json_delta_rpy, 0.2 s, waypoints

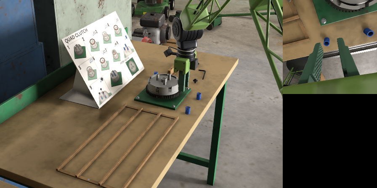R 880 -261 91, 1 0 -100, 46 -89 0, 31. Base. Camera -67 646 765, 71 -53 -47, -60 -80 1

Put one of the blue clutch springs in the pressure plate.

{"arm": {"position": {"x": -25.1, "y": 1.3, "z": -24.0}, "rotation": {"roll": 0.0, "pitch": 0.3, "yaw": 0.0}}, "base": {"forward": -0.1, "left": 0.0, "turn_left": 0.0}}
